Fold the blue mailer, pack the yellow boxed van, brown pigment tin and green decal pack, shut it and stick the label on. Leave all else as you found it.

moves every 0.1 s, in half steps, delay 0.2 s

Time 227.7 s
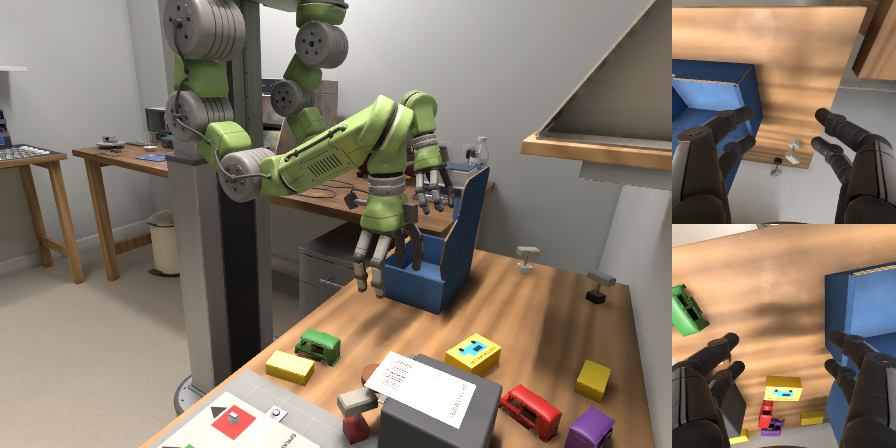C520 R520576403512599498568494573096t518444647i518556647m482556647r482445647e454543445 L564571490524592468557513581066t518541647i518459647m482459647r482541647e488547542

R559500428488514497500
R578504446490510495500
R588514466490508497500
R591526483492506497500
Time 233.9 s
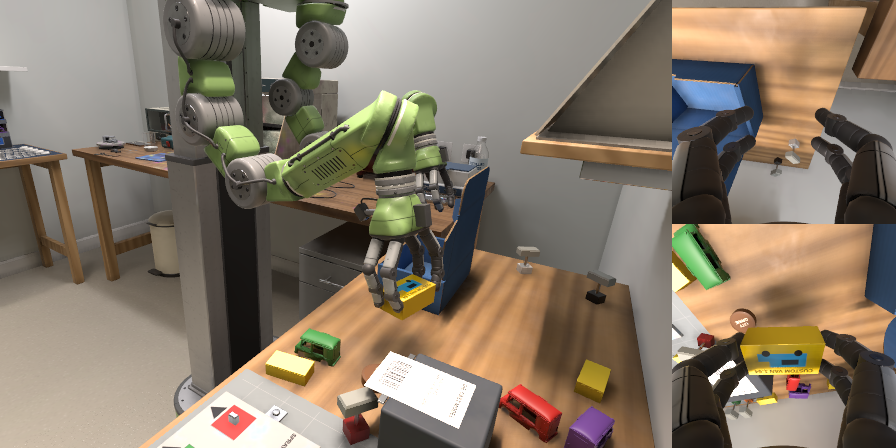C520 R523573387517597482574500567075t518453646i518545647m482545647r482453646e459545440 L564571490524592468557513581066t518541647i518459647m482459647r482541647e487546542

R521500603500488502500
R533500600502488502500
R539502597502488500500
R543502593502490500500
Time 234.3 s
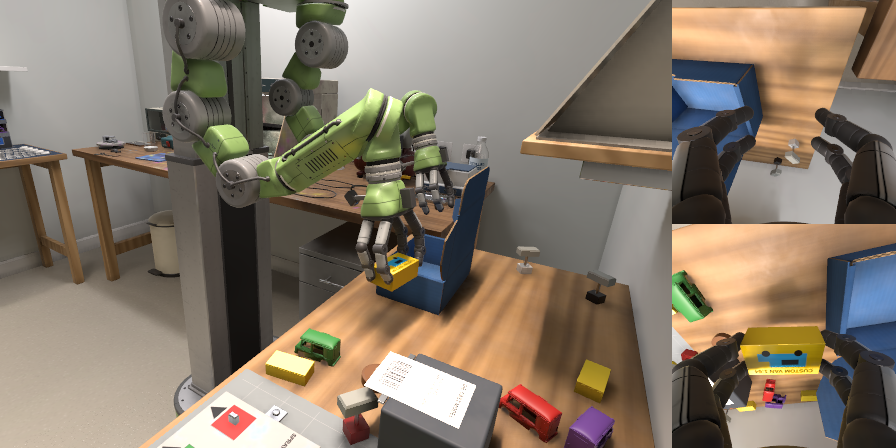C520 R524573409518597483568500573075t518453646i518545647m482545647r482453646e452547450 L564571490524592468557513581066t518541647i518459647m482459647r482541647e487546542

R548504583500490500500
R555510572502490500500
R563512564502492498500
R566512557502492498500
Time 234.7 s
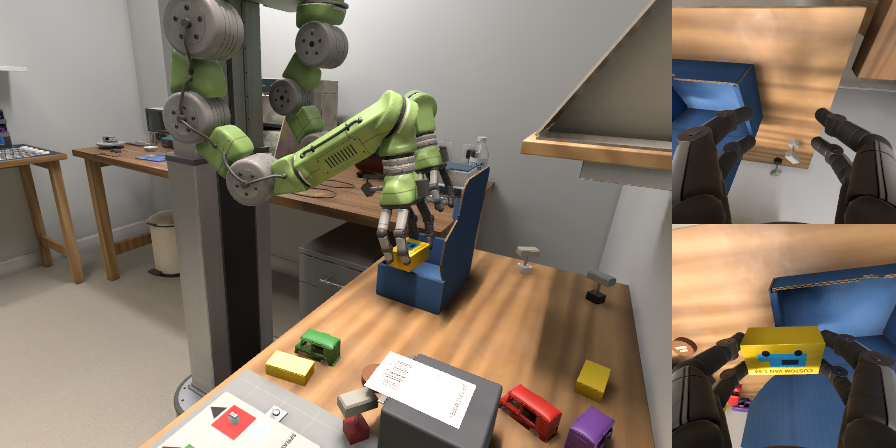C520 R535574428518597484562501578075t518453646i518545647m482545647r482453646e455547454 L564571490524592468557513581066t518541647i518459647m482459647r482541647e487546542

R568514553502492498500
R562512548500492498500
R536506529
hold
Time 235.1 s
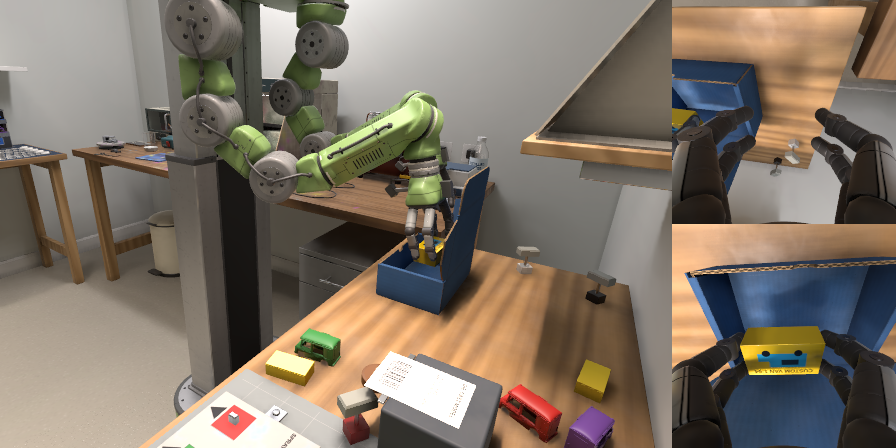C520 R550578440519597486557500582075t518453646i518545647m482545647r482453646e466546456 L564571490524592469557513581066t518541647i518459647m482459647r482541647e487546542

R498498500
hold
R498498498502500500500
hold
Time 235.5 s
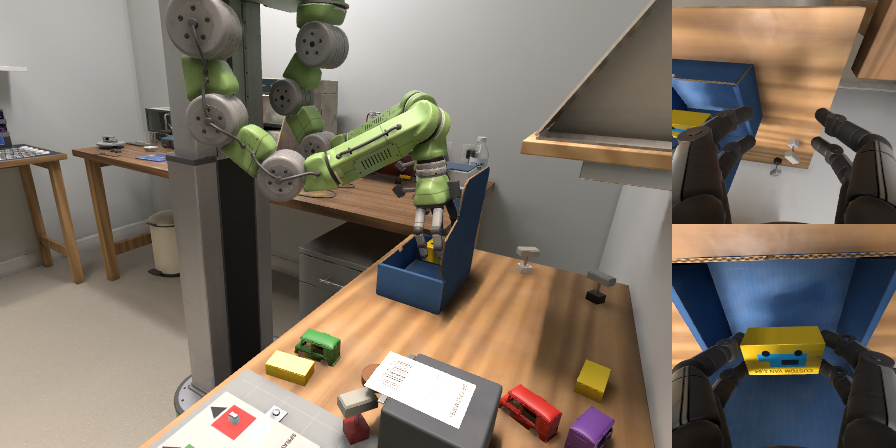C520 R553578443520597486556500583075t518453646i518545647m482545647r482453646e469546457 L564571490524592468557513581066t518541647i518459647m482459647r482541647e487546542

R500514500
R500542500500498500500
R498560500
R498564500500498498500
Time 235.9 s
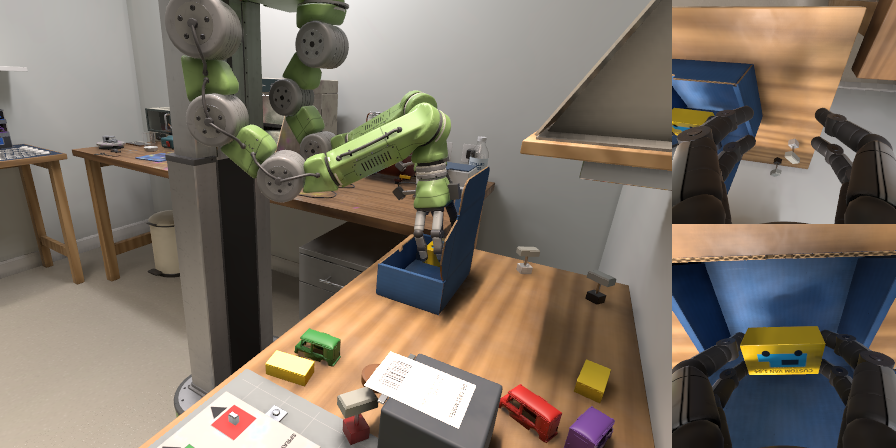C520 R553581442520597487556500583075t518453646i518545647m482545647r482453646e469546457 L564571490524592468557513581066t518541647i518459647m482459647r482541647e487546542

R498554500
R498536500
R498518500
R498506500
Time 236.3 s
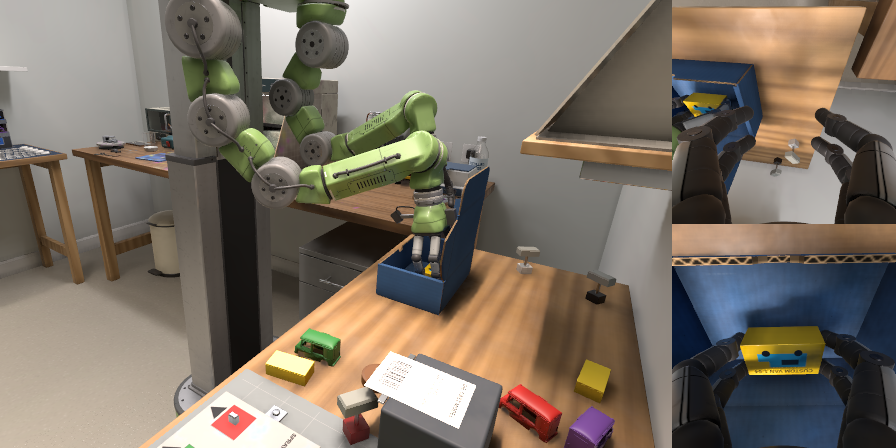C520 R553594442520597487555500583075t518453646i518545647m482545647r482453646e466550457 L564571490524592468557513581066t518541647i518459647m482459647r482541647e487546542

hold
hold
Rt500505500i500492500m500491500r500510500
Rt500499500i500500501m500500501r500500501
Ri500501500m500501500r500499500
